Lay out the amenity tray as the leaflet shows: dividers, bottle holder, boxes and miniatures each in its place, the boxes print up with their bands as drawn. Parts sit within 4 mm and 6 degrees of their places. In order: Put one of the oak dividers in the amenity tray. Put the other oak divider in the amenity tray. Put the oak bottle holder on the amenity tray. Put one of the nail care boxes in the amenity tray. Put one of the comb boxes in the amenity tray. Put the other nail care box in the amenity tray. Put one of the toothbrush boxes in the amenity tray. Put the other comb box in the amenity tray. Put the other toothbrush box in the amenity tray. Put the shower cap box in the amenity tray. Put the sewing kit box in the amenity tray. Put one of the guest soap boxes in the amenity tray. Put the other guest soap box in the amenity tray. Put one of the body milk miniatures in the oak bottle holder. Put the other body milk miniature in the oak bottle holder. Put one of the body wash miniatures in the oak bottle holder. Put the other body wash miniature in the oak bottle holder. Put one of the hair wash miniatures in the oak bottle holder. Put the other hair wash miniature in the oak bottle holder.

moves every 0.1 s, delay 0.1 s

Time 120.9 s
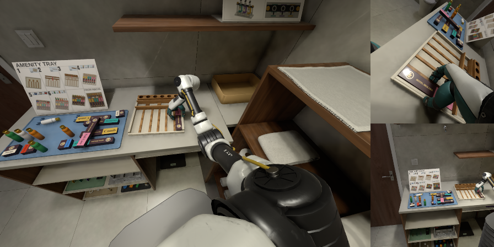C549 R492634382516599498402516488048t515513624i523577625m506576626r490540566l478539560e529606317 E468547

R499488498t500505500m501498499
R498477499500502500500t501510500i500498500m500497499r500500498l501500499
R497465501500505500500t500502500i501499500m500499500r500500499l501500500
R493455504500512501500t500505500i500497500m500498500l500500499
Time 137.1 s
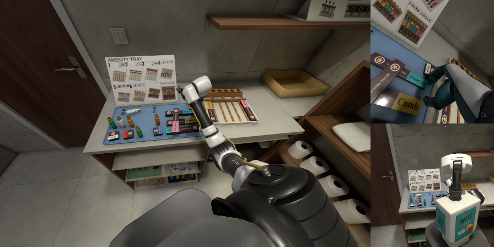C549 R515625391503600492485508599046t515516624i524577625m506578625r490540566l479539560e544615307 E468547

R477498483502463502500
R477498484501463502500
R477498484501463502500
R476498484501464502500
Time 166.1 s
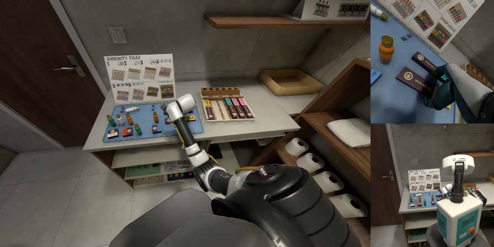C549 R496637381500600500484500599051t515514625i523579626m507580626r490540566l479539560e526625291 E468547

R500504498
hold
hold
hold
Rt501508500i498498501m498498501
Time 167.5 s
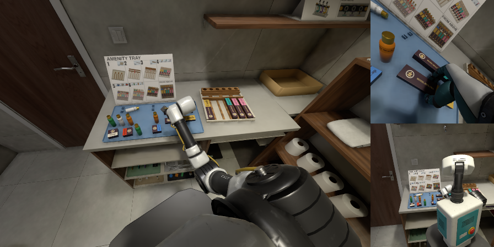C549 R495638381500600501483499599039t516521625i522573627m503576628r490540566l479539560e526625290 E468547

R501501498499500500500t500503499i499495499
hold
Rt500505499
R500498498t500507500i500497500
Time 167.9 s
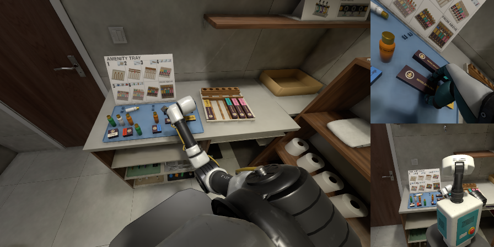C549 R495638381500600501483499599038t516521624i522571627m502576628r490540566l479539560e527625291 E468547

R500492498t501509500
R502480499500498500500
R505466501500495500500t500500499
R512457502500489500500t500498499
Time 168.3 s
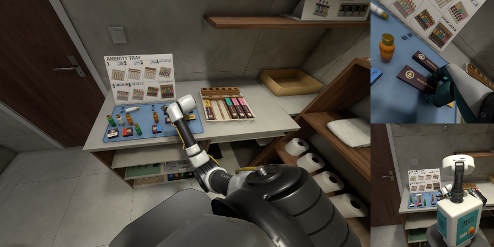C549 R496634381500600500481500598036t516524625i522573628m502575628r490540566l479539560e527624294 E468547

R521453504500482500500t500498499
R529457506500475500500
R534468507500471500500t500502499
R536480507500468500500t500505500
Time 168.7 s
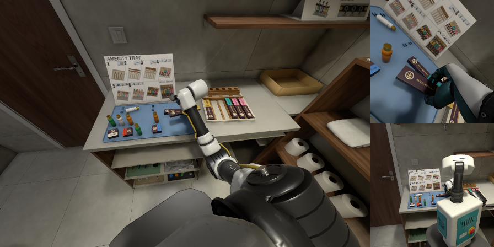C549 R505618384500600500456500590038t515519624i522571627m502575628r490540566l479539560e549615306 E468547

R535491506499468500500
R535496506499468500500
R535498507500468501500
R536497508500468502500
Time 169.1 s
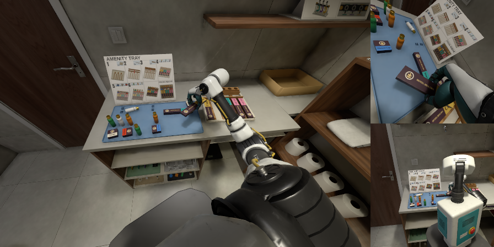C549 R519614386501600500422501562037t515521625i522571627m502575628r490540566l479539560e575599311 E468547

R537498508500468501500
R535498508500469501500
R532498507500471500500
R526498505500476500500
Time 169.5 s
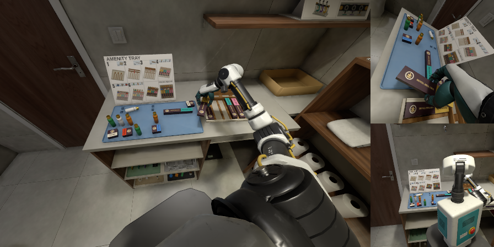C549 R533614390500600500403500524037t515521625i522571627m502575628r490540566l479539560e579589315 E468547

R517498502500484500500
R509498500500491500500
R503498499500496500500
hold
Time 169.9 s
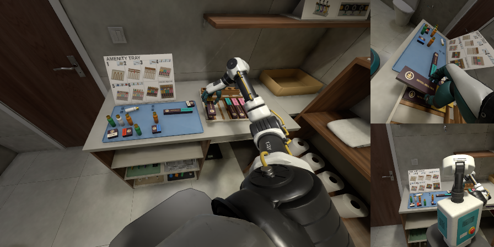C549 R540614391500600500400500504037t515521625i522571627m502575628r490540566l479539560e576587318 E468547

hold
hold
R500498498 B499496502
B496488505
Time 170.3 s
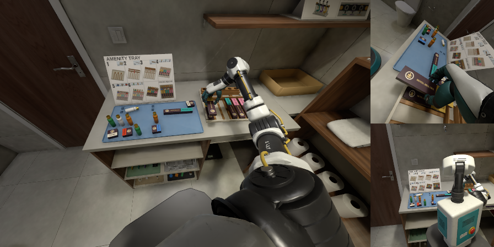C549 R540614391500600500400500503037t515521625i522571627m502575628r490540566l479539560e576587319 E468547

B494479509
R504500499500500500500 B492473513
B490467515
B489463516
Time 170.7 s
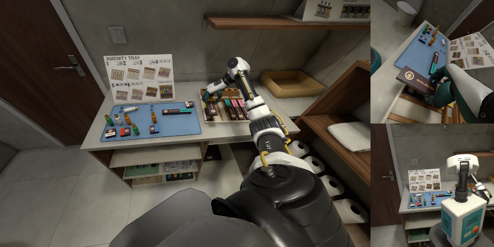C549 R541614392500600500400500503037t515521625i522571627m502575628r490540566l479539560e578587319 E468547

B489463517
B489465516
B490467515
B492471513
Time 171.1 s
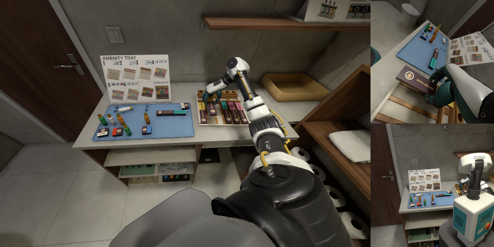C549 R540614391500600499400500503037t515521625i522571627m502575628r490540566l479539560e576587319 E468547

B494478510
B496487506
B498495503
hold
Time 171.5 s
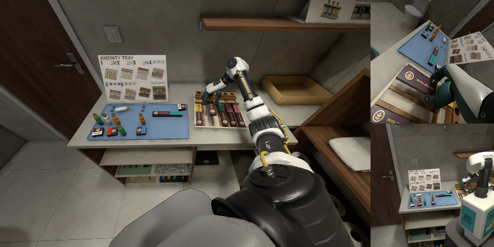C549 R539615391500600499400500503037t515521625i522571627m502575628r490540566l479539560e574587318 E468547

R498497498
hold
hold
hold
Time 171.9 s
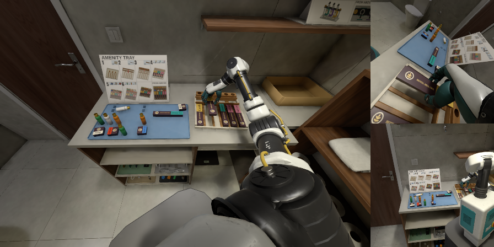C549 R540614391500600500400500503037t515521625i522571627m502575628r490540566l479539560e576587319 E468547

hold
hold
hold
hold
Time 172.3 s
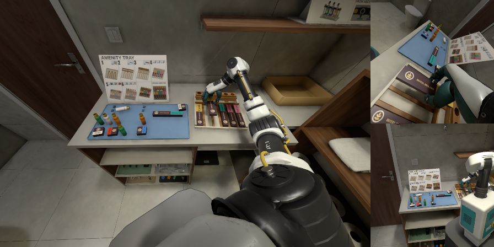C549 R540614391500600500400500503037t515521625i522571627m502575628r490540566l479539560e575587318 E468547

hold
R500498497501503503500
R500499495502505505500
R501502495502505504500
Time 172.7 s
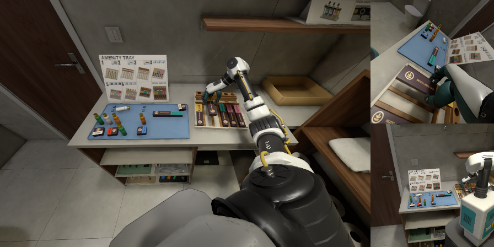C549 R540614391498600500400498505037t515521625i522571627m502575628r490540566l479539560e580586316 E468547

R500507496
R499518498
R498527499500500501500
R499526499
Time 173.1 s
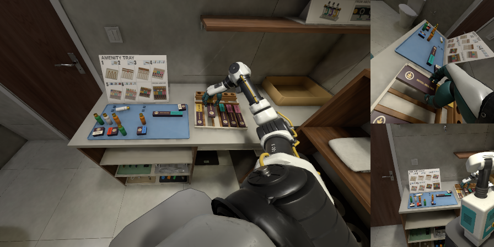C549 R539620390495600502400495509037t515521625i522571627m502575628r490540566l479539560e581588314 E468547

R500517499
R500508499
R500503498
R500500498
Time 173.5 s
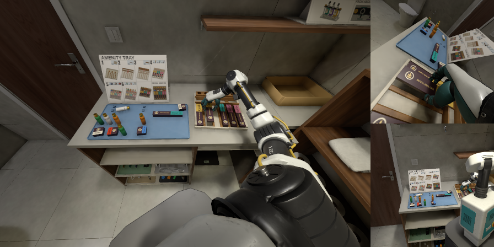C549 R539627390494600501401494509037t515521625i522571627m502575628r490540566l479539560e580590313 E468547

hold
hold
R500504499
R501509499
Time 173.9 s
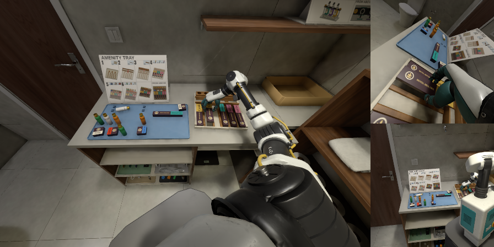C549 R540627390495600502401494509037t515521625i522571627m502575628r490540566l479539560e580591313 E468547

R500512499
R500511500
R500511500
R500509499
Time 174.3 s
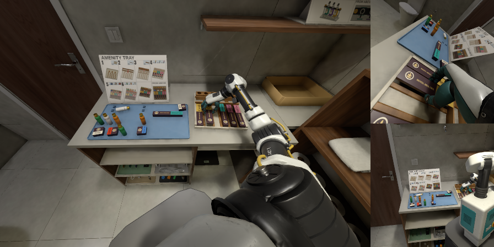C549 R540633391494600501401494509037t515521625i522571627m502575628r490540566l479539560e578593313 E468547

R499506498
R500503498
R500501499
Rt500502500
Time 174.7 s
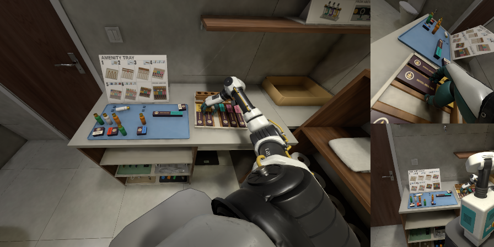C549 R540635391495600502401494509037t515521624i522572628m502575628r490540566l479539560e578594313 E468547

Rt500502500
Rt500503500
Rt500504499
Rt500502500i500498500
Rt500499500i500499500
